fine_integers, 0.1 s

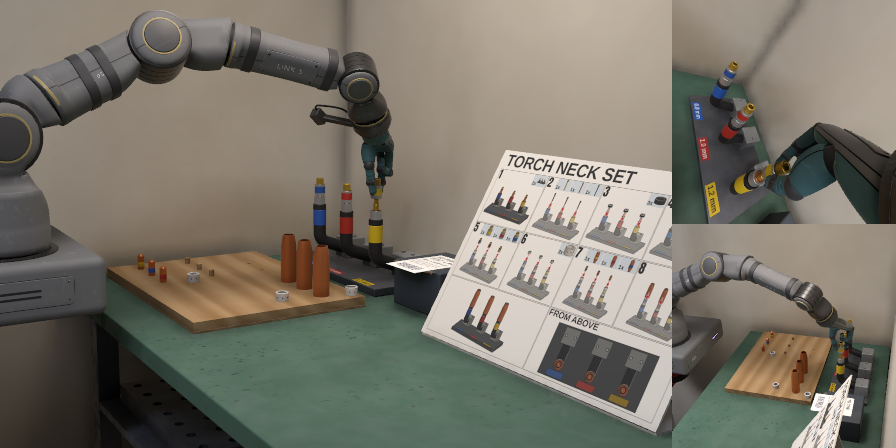R 681 4 181, 0 0 -100, 86 50 0, 7, tips 13 24 105, 13 50 105, 6 37 53. Base. Camera -169 -1265 396, 51 84 -18, 86 -52 1
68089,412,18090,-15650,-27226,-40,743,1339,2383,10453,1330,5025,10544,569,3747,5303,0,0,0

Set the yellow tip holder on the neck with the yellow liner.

68110,462,17839,-15652,-27224,-45,0,1459,3579,10148,1423,3991,10209,567,3753,5300,-18,-7,-3
